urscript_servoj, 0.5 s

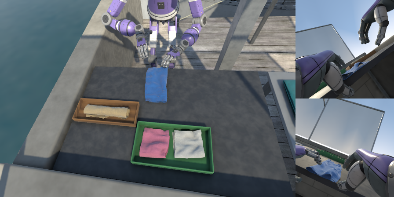R joints 52 48 -67 128 -40 -57 97, 483 -68 862, 64 31 -71, 74 0 67, 41, tips 15 19 124, 21 75 125, 4 75 125, -13 76 122. L joints 26 24 -24 103 -43 3 64, 525 65 811, 70 -41 -58, -51 29 -81, 69, tips 15 -5 125, 21 -89 126, 4 -89 126, -13 -89 122. Torso joints 396. Base. Camera 1305 132 1647, -51 -16 -85, -13 99 -11
servoj([0.9063, 0.8405, -1.1757, 2.2296, -0.7040, -0.9875, 1.7013]) # right
rq_move(145) # right
set_thumb([0.015, 0.019, 0.124]) # right
set_index([0.021, 0.075, 0.125]) # right
set_middle([0.004, 0.075, 0.125]) # right
set_ring([-0.013, 0.076, 0.122]) # right
servoj([0.4485, 0.4228, -0.4191, 1.8061, -0.7509, 0.0553, 1.1167]) # left
rq_move(72) # left
set_thumb([0.015, -0.005, 0.125]) # left
set_index([0.021, -0.089, 0.126]) # left
set_middle([0.004, -0.089, 0.126]) # left
set_ring([-0.013, -0.089, 0.122]) # left
set_torso([0.396])
set_base([0.000, 0.000, 0.0000])

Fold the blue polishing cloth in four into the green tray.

servoj([0.9060, 0.8407, -1.1756, 2.2293, -0.7049, -0.9866, 1.7023]) # right
rq_move(146) # right
set_index([0.021, 0.074, 0.125]) # right
set_middle([0.004, 0.074, 0.125]) # right
set_ring([-0.012, 0.076, 0.122]) # right
servoj([0.4587, 0.3864, -0.4054, 1.7646, -0.7609, 0.0879, 1.0960]) # left
rq_move(71) # left
